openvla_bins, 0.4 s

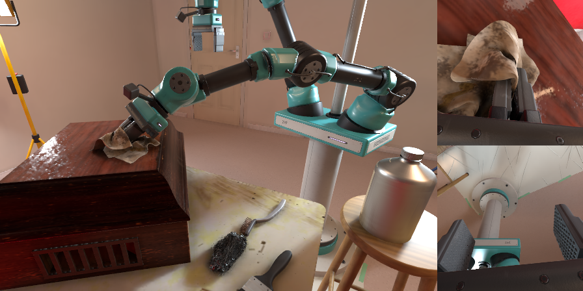R -39 -347 831, 1 90 43, -73 -29 62, 94. L -234 -22 575, -75 66 -6, -60 -62 50, 4. Camera 471, -1 -90 -43

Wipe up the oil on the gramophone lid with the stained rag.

128 128 128 128 128 128 255 124 121 142 128 128 128 17
